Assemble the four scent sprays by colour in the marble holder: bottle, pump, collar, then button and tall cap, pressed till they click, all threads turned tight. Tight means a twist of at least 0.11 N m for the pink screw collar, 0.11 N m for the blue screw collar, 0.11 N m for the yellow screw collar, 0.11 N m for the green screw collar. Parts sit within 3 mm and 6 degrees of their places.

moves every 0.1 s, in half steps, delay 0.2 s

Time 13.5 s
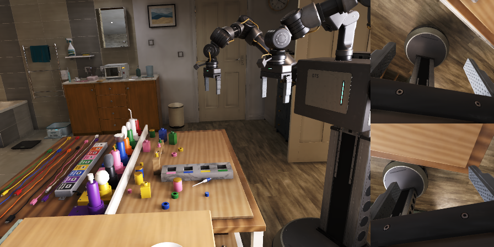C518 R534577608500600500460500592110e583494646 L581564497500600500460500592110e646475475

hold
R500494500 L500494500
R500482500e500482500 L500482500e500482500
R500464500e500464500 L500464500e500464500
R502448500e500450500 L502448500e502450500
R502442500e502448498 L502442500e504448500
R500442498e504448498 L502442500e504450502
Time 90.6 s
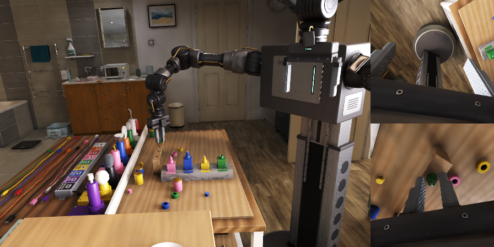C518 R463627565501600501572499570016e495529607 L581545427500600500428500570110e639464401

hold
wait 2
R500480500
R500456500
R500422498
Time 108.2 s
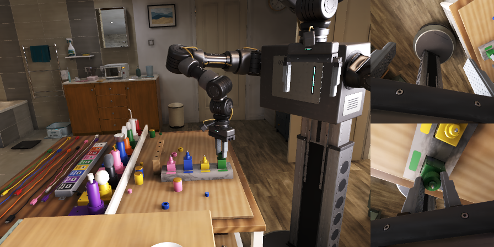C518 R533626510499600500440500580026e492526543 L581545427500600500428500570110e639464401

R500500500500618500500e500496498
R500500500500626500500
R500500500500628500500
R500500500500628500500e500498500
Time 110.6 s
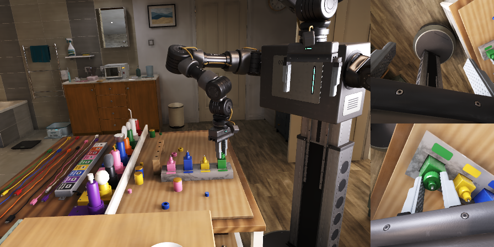C518 R533626510500600499428500430026e492526543 L581544427500600500428500570110e639464401

R500500500500628500500
R500500500500620500500
R500500500500582500500
hold
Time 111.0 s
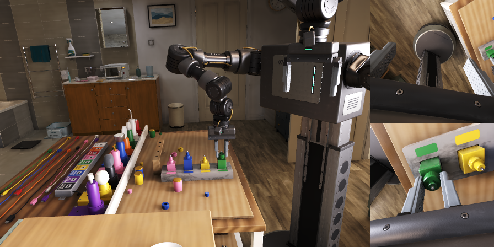C518 R533626510500600500401500516026e492526543 L581545427500600500428500570110e639464401

R500500500500508500500
hold
hold
R500500500500496500510
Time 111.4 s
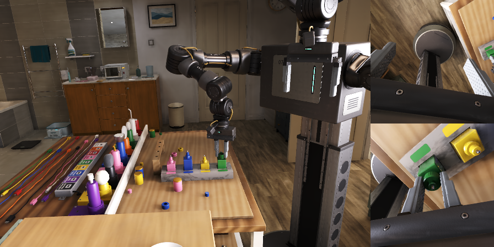C518 R533626510500600500409500541026e492526543 L581545427500600500428500570110e639464401

R500500500500486500509
R500500500500448500500e502492498
R500500502500410500500
R500500502500382500500
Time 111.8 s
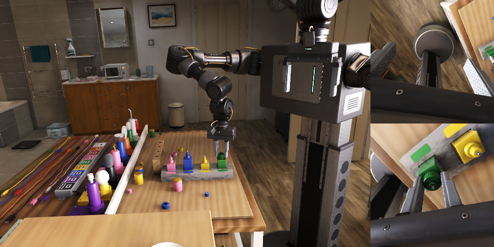C518 R533627510500600500406500535035e492526543 L581545427500600500428500570110e639464401

R500498500500376500500
R500500500500374500500
R500500500500374500500e502498498
R500500500500376500500
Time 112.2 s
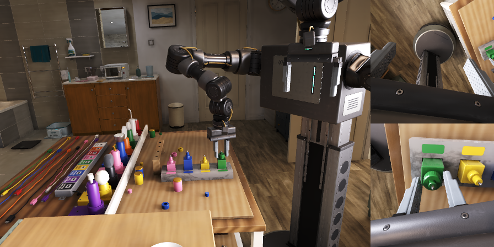C518 R533626510500600499407500463035e492526543 L581545427500600500428500570110e639464401

R500500500500374500500
R502500500500374500500
R500500500500376500500e502500498
R500500500500376500500
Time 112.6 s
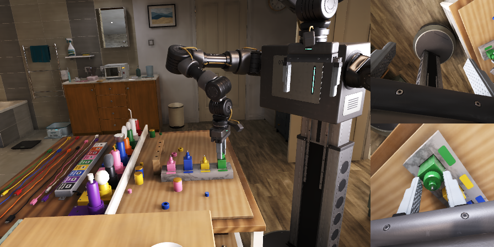C518 R533627510501600500464500407035e492526543 L581545427500600500428500570110e639464401

R500500500500374500500
R500498500498374500500e502494498
R500500500498374500500
R500500500500374500500
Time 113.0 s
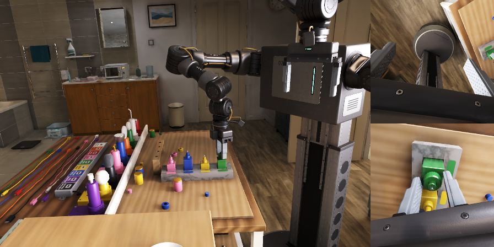C518 R533627510501600500534500406035e492526543 L581545427500600500428500570110e640465401

R500500500500376500500
R500498500500374500500
R500500502500374500500e500498500
R500500502500374500500
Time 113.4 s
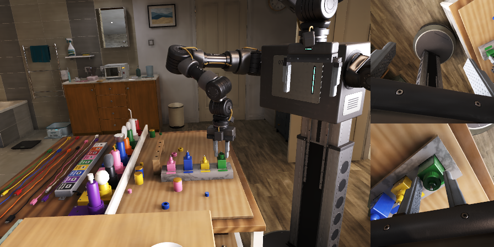C518 R533626510500600500595500470035e492526543 L581545427500600500428500570110e639464401

R500500500500374500500
R500498500500374500500
R500500500500374500500e502496496
R500500500500374500500
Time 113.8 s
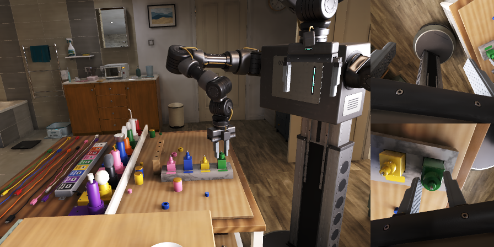C518 R533626510500600501587500550035e492526543 L581545427500600500428500570110e639465401

R500500500500376500500
R500500500500374500500
R500500500500376500500e500498500
R500500500500374500500
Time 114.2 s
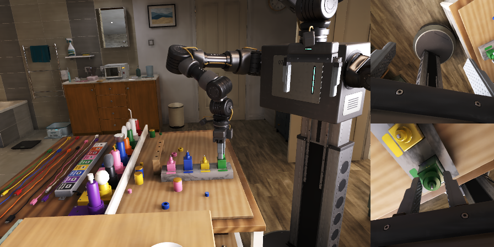C518 R533626510499600500523500597035e492526542 L581545427500600500428500570110e639464401

R500500500500382500481
R500500500500416500500
R500500500500466500500
R500500500500532500500
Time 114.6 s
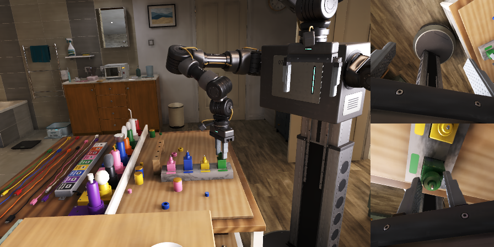C518 R533626510499600500447500585029e492526543 L581545427500600500428500570110e639464401

R500500500500586500500e502498498
R500500500500618500500
R500500502500626500500e502496498
R500500502500626500500
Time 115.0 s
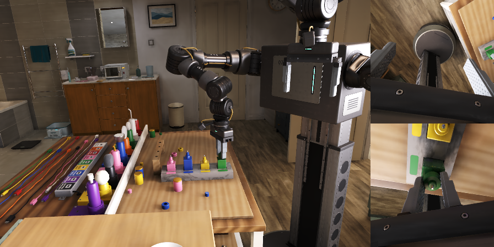C518 R533626510499600500471500596026e492526543 L581545427500600500428500570110e639464401

R500500500500628500500
R500500500500628500500e500500500
R500500500500626500500
R500500500500626500500e500494500
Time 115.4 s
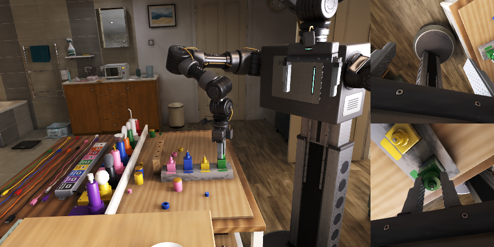C518 R533627510500600501550500586026e492526543 L581545427500600500428500570110e639465401

R500500500500626500500
R500500500500628500500
R500500500500626500500
R500500500500626500500e500502502
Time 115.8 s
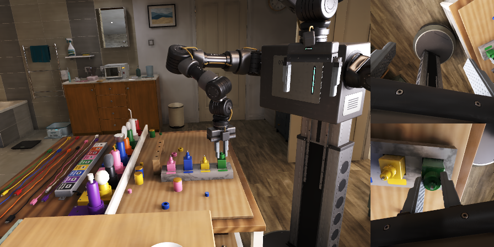C518 R533627510500600501598499521026e492526543 L581545427500600500428500570110e639464401

R500500500500628502500
R500500500500628502500e502496496
R500500500500628502500
R500500500500628500500
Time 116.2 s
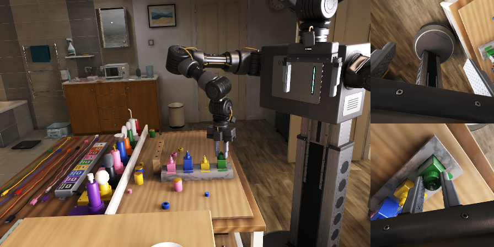C518 R533627510501600500582500443026e492526543 L581545427500600500428500570110e639465401

R500500500500626500500e500498500
R500500500500626500500
R500500500500628500500
R500500500500628500500e502500498
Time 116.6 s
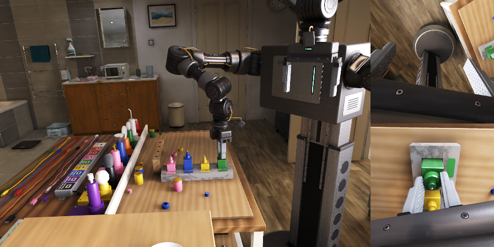C518 R533627510501600500513500401026e492527543 L581545427500600500428500570110e639464401

R500500500500626500500
R500500500500626500500
R500500500500628500500e502496496
R500500500500628500500
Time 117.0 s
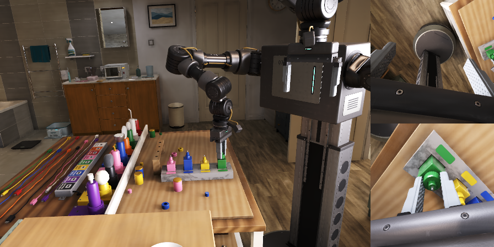C518 R533627510500600499436500423026e492526543 L581545427500600500428500570110e639464401

R500500500500626500500
R500500500500626500500
R500500500500618500500
R500500500500582500500e502498498
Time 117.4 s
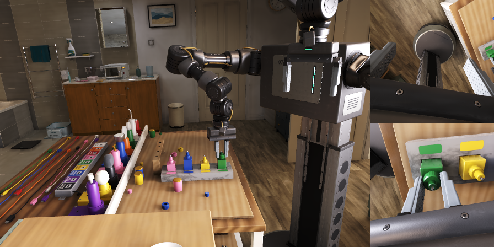C518 R533627510500600500400500496026e492526543 L581545427500600500428500570110e639464401

hold
hold
hold
hold
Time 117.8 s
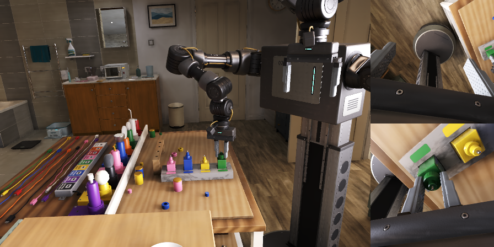C518 R533627510499600500409500541026e492526542 L581545427500600500428500570110e639465401

R500500500500498500510
R500500500500488500509
R500500500500452500500
R500500500500414500500
R500500500500388500500e500498500
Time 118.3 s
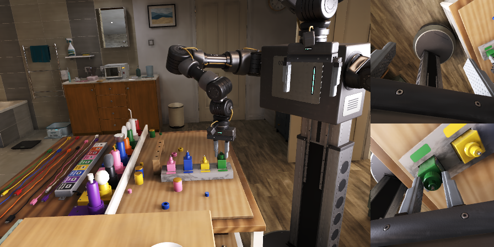C518 R533627510499600500407500536036e492526542 L581545427500600500428500570110e640465401

R500500502500384500500
R500500500500384500500
R502500500500384500500
R500500500500382500500e502496498
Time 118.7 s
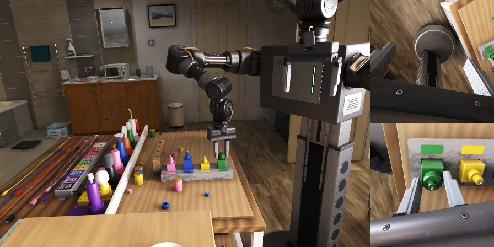C518 R533627510500600499405500467035e492526543 L581545427500600500428500570110e639464401

R500500502500382500500
R500500500500382500500
R502500500500382500500
R500500500500382500500
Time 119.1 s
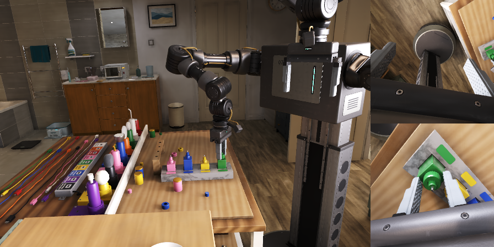C518 R533627510500600500446500416035e492526543 L581545427500600500428500570110e639464401

R500500500500382500500e502500498
R500500500500382500500
R500500500500382500500
R500498500500384500500e500498500
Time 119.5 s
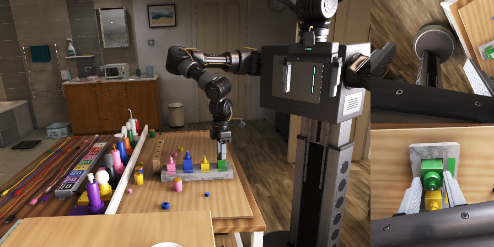C518 R533627510501600500529500404035e492527543 L581545427500600500428500570110e639464401

R500500500500390500481
R500500500500422500500
R500500500500466500500
R500500500498530500500e502496498
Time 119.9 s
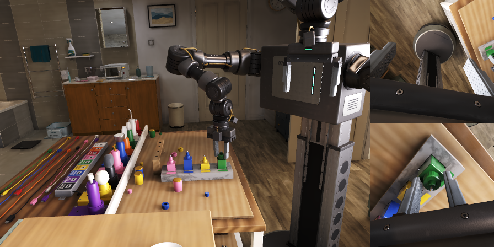C518 R533627510501600501586500449035e492527543 L581545427500600500428500570110e640465401

R500500502498582500500
R500500500500612500500
R500500500500618500500
R500500500500618500500e502498498
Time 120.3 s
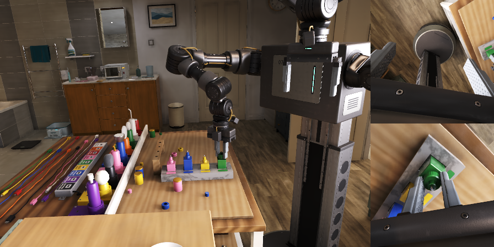C518 R533627510500600500577500437026e492526543 L581544427500600500428500570110e639464401

R500500500500620500500
R500500500500620500500
R500500500500620500500
R500500500500620500500e502496496
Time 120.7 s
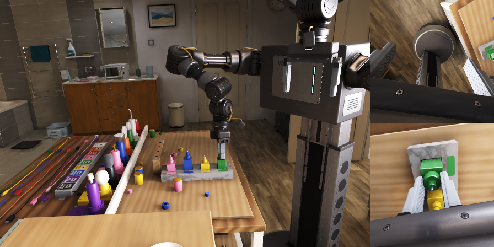C518 R533627510501600500501500400026e492526543 L581545427500600500428500570110e639464401

R500500500500620500500
R500500500500620500500
R500500500500618500500
R500500500500618500500
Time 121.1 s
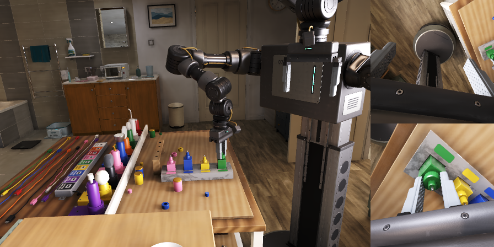C518 R533627510500600499437500422026e492526543 L581544427500600500428500570110e639464401

R500500500500620500500e502494496
R500500500500620500500
R500500500500612500500
R500500500500578500500
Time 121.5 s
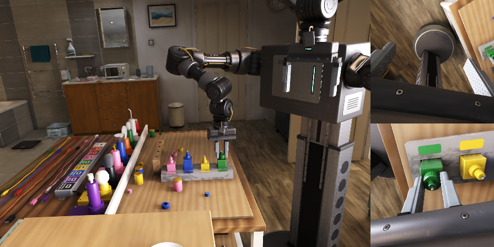C518 R533627510500600499400500498026e492527543 L581545427500600500428500570110e639464401

R500500500500538500500
hold
hold
hold
